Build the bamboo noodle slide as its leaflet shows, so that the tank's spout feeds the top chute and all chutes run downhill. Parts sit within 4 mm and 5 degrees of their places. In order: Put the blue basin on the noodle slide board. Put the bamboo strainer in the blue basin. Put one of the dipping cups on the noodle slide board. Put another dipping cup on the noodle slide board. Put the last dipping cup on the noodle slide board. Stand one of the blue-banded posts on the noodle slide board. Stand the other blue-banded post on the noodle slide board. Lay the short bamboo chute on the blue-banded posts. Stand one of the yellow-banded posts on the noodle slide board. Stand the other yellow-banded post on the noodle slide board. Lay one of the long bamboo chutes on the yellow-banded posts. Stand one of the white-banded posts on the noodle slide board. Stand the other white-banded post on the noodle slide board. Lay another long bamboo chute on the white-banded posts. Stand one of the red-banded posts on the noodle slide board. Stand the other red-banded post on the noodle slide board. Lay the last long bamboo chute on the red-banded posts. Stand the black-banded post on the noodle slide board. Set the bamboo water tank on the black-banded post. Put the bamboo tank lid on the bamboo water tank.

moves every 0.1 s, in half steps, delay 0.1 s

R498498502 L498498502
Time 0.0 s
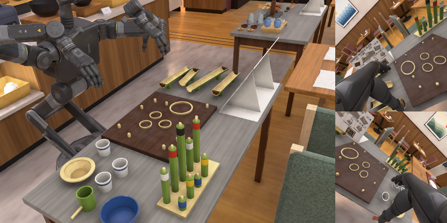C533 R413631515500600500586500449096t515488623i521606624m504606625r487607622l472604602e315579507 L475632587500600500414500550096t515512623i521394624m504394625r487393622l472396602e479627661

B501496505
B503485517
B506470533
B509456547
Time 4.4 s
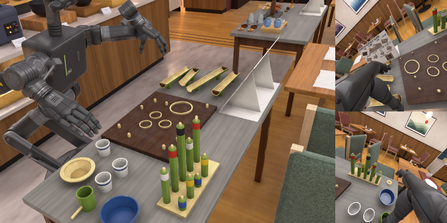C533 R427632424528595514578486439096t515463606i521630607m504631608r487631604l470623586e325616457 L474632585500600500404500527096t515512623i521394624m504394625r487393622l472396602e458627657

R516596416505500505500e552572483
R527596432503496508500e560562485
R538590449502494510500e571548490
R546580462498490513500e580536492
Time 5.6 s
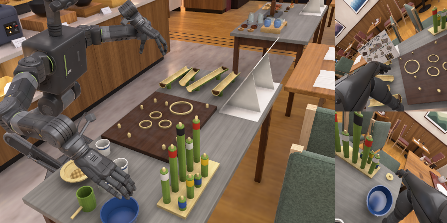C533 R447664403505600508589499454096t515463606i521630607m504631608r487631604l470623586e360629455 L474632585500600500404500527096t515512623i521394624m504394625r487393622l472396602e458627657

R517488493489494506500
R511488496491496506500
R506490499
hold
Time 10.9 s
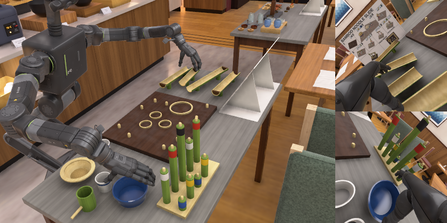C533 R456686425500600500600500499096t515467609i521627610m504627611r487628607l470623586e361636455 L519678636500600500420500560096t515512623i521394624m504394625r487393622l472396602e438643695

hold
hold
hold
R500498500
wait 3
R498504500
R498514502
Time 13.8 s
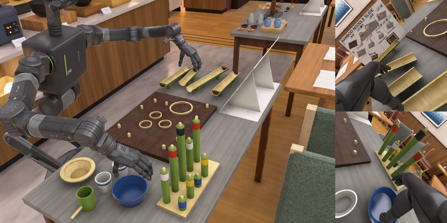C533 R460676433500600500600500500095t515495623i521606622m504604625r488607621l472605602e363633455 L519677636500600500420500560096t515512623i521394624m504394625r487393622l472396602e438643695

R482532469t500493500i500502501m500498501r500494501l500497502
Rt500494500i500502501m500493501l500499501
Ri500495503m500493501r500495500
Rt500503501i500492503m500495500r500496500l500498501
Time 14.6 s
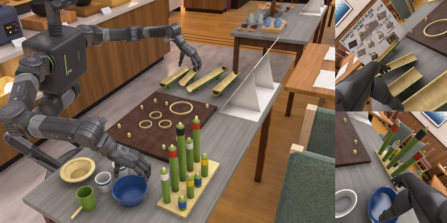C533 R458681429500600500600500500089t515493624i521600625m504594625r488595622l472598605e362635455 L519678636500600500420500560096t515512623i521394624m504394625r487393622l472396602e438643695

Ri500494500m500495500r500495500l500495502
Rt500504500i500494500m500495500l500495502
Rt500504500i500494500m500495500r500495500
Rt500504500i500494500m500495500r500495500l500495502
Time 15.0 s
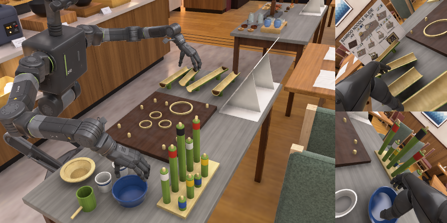C533 R458681429500600500600500500074t515500625i521592625m504587625r488590622l472593608e362635455 L519678636500600500420500560096t515512623i521394624m504394625r487393622l472396602e438643695

Rt500504500i500494500m500495500r500495500l500491501
Rt500504500i500494500m500495500r500495500l500493501
Rt500504500i500494500m500495500r500495500l500496500
Rt500504500i500495500m500495500r500495500l500496500
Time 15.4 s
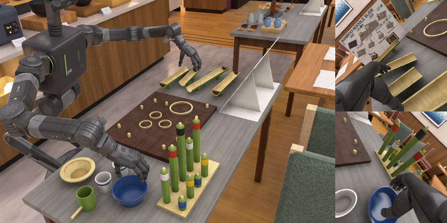C533 R458681429500600500600500500063t515505625i521584625m504581625r488583622l472584609e362635455 L519678636500600500420500560096t515512623i521394624m504394625r487393622l472396602e438643695

Rt500504500i500495500m500495500r500495500
Rt500504500i500495500m500495500r500495500l500496500
Rt500504500i500495500m500495500r500495500l500496500
Rt500505500i500495500m500495500r500495500l500496500
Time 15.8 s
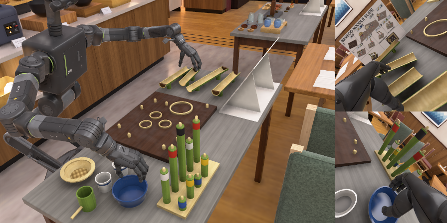C533 R458681429500600500600500500053t515509625i521578625m504575625r488577622l472580609e362635455 L519678636500600500420500560096t515512623i521394624m504394625r487393622l472396602e438643695

Rt500505500i500495500m500495500r500495500l500496500
Rt500505500i500495500m500495500r500495500l500496500
Rt500505500i500495500m500495500r500495500l500496500
Rt500505500i500495500m500495500r500495500l500496500
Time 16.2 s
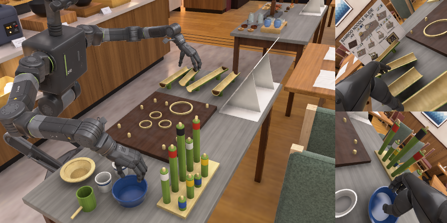C533 R458681429500600500600500500039t515516625i521571625m504568626r488570622l472574609e362635455 L519678636500600500420500560096t515512623i521394624m504394625r487393622l472396602e438643695

Rt500506500i500495500m500495500r500495500l500495500
Rt500506500i500495500m500495500r500495500l500495500
Rt500506500i500495500m500494500r500495500l500495500
Rt500506500i500495500m500494500r500495500l500494500
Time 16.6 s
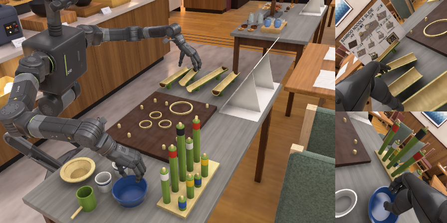C533 R458681429500600500600500500026t515523625i521565625m504561626r488564622l472568609e362635455 L519678636500600500420500560096t515512623i521394624m504394625r487393622l472396602e438643695

Rt500506500i500495500m500494500r500495500l500494500
Rt500506500i500495500m500494500r500495500l500494500
Rt500506500i500495500m500494500r500495500l500494500
Rt500506500i500495500m500495500r500495500l500494500
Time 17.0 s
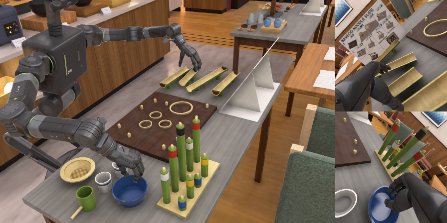C533 R458681429500600500600500500011t515530625i521559625m504554626r488557622l472560610e362635455 L519678636500600500420500560096t515512623i521394624m504394625r487393622l472396602e438643695

Rt500506500i500495500r500495500l501494500
Rt500506500i500495500r500495500l501495500
Rm500502500r500499500l500498500
R498486502t500496500i500508500m500511500r500510500l500509500
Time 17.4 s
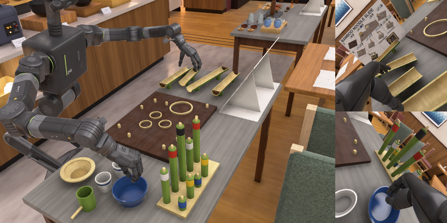C533 R458681429500600500600500500000t515537625i521553626m504551626r488552622l473554610e362635455 L519678636500600500420500560096t515512623i521394624m504394625r487393622l472396602e438643695

R498468502t500489500i500512500m500512500r500516500l499514500
R495464497500498500500t500484499i500515500m500514499r500520500l500518500
R490476490500494500500t500483500i500519500m500514500r500518500l500514500
R485508484500492500500t500482500i500520500m500516500l499519500
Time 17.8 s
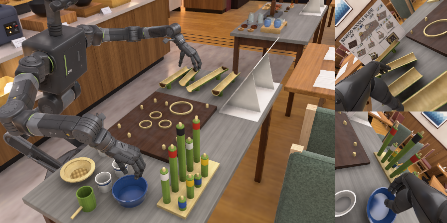C533 R458676429500600500600500501027t515524624i521567626m504566625r488571622l472570610e362633455 L519678636500600500420500560096t515512623i521394624m504394625r487393622l472396602e438643695

R484536480498488500500t500482500i500520500m500518501r500516500l500517499
R487550484498490500500t500482500i500518500m500521500r500518500l501516497
R494546491t500485500i500517499m500522499r500517499l501513495
R498528498500498500500t500483498i500513499m500521499r500514499l500514494
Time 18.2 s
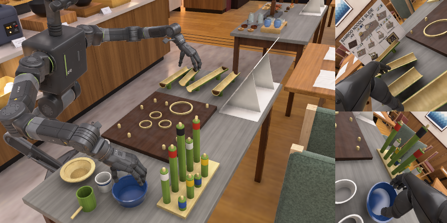C533 R456684425500600499600500508081t515499625i521596626m504594626r488595622l472594607e363636456 L519678636500600500420500560096t515512623i521394624m504394625r487393622l472396602e438643695

R498512500t500483495i500516495m500518496r500517496l500514492
Rt500483493i500515493m500514495r500520493l500515490
Rt502482490i500515491m500517489r500519490l500514489
Rt500484490i500513491m500516489r500516489l497516486
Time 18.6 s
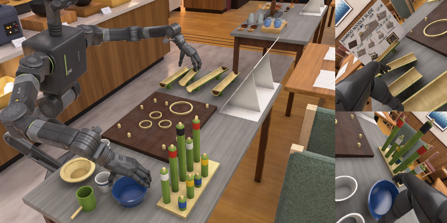C533 R456686425500600499600500508096t516477618i521615619m504616619r488618615l473611598e363637456 L519678636500600500420500560096t515512623i521394624m504394625r487393622l472396602e438643695

Rt498490492i500512491
Rt499495495r500505496
Rl499503497
Rm500501499
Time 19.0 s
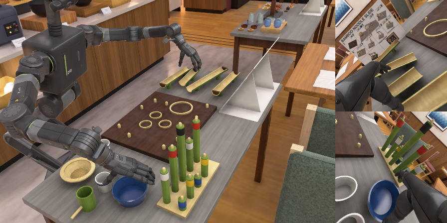C533 R456686425500600499600500508096t515467609i521626610m504627611r487627607l470621588e363637456 L519678636500600500420500560096t515512623i521394624m504394625r487393622l472396602e438643695

R498498502
R498504502
R499514504502498498500
R501526504
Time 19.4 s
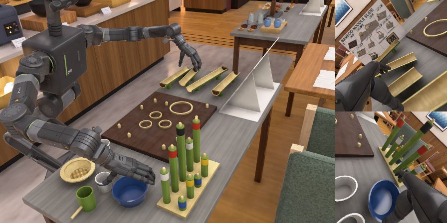C533 R456687425500600500600500508096t515466609i521627610m504628611r487627607l470623586e363637456 L519678636500600500420500560096t515512623i521394624m504394625r487393622l472396602e438643695

R500534502t500503503i500497503m500497503r500497503l501497503e507508503
R500530500t500505504i500495504m500495504r500496504l502496505
R498518500t500505504i500495504m500495504r500495504
Ri500494504m500495504r500494504l501496504
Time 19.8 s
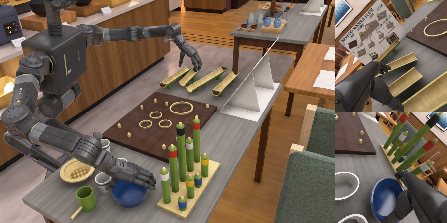C533 R456693425501600500600499509096t515471613i521622613m504623614r488623611l471619591e364639456 L519678636500600500420500560096t515512623i521394624m504394625r487393622l472396602e438643695

R498500502i500495504m500495504r500494504l501495505
Rt500501501i500496504m500495504r500495504l500495505
Rt500502501i500496503m500495503r500496503l500495504
Rt500503502i500493504m500495503r500495503l500495504
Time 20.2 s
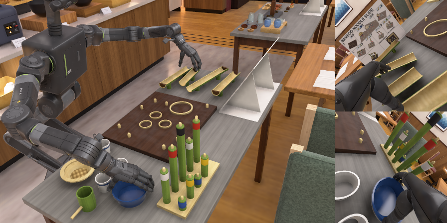C533 R456693425501600500600499509096t515473615i521617618m504617619r488617616l472611598e363639456 L519678636500600500420500560096t515512623i521394624m504394625r487393622l472396602e438643695

Rt500504502i500492504m500495503r500495503l500494504
Rt500505503m500495503r500495503l500492505
Rt500503502i501500500m500495503r500495503l500494504
Rt500499500m500495503r500495503l500498502
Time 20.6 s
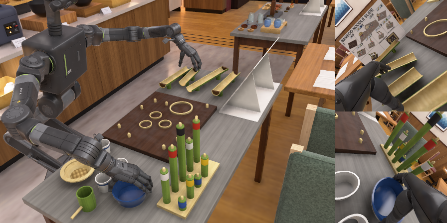C533 R456693425501600500600499509096t515477617i521612621m504611623r488611620l472602603e363639456 L519678636500600500420500560096t515512623i521394624m504394625r487393622l472396602e438643695

Rt500499499m500495503r500495502l500499501
Rt500506502i499496502m500499500l500502499
Rt500513505i499493503m500499499
Rt500519506i499490503m500497499r500497501
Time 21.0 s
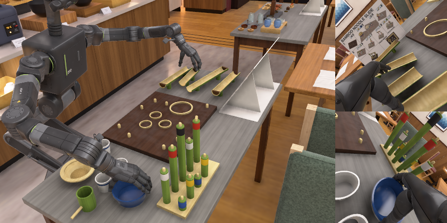C533 R456693425501600500600499509096t516479618i521612621m504610624r488608621l472603603e363639456 L519678636500600500420500560096t515512623i521394624m504394625r487393622l472396602e438643695

Rt499516505m500495500r500497501
Rt498513503i500488504m501493501
Rt496511502m501492501r501494502
hold
R505486507
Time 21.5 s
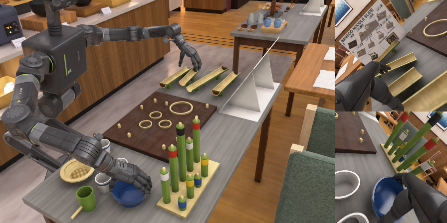C533 R456693425500600500600500509096t516482620i522613620m504612623r487609621l472604603e364639456 L519678636500600500420500560096t515512623i521394624m504394625r487393622l472396602e438643695

R511464514
R527442536
R543428562
R556430590t496510502i499487504r501493502
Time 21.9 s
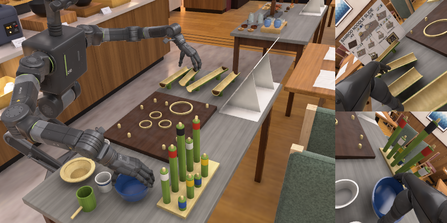C533 R459687429501600500600499509096t516482620i522613620m504612623r488609621l472604603e364637456 L519678636500600500420500560096t515512623i521394624m504394625r487393622l472396602e438643695

R563434605
R562444613e540480507
R561452619
R558462622500500500500
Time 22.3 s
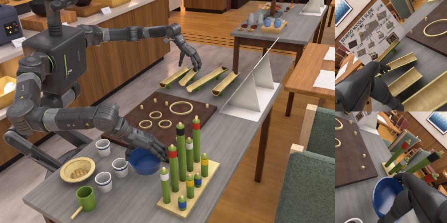C533 R471676449501600500600499509096t516482620i522613620m504612623r488609621l472604603e369634457 L519678636500600500420500560096t515512623i521394624m504394625r487393622l472396602e438643695

R554468625t495509502m501492502r501492502
R553474629
R548478628
R547484630500500500500e569492533
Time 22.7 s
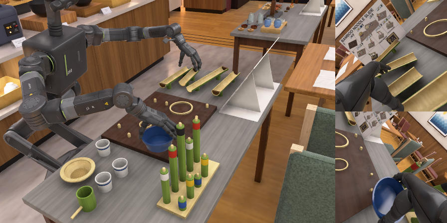C533 R483670475500600500600500509096t515481620i522612620m504611623r488609621l472604603e382633461 L519678636500600500420500560096t515512623i521394624m504394625r487393622l472396602e438643695

R545488632e572492538
R543494633e573494544
R541498631500500500500e571498549
R539504631t497509502m501492501
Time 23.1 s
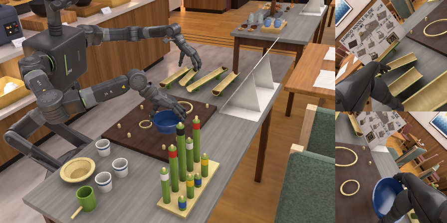C533 R492669500500600500600500508096t515481620i522612620m504611623r488609621l472604603e395631469 L519678636500600500420500560096t515512623i521394624m504394625r487393622l472396602e438643695

R537508634
R535510632
R533514632
R529520631e566504578
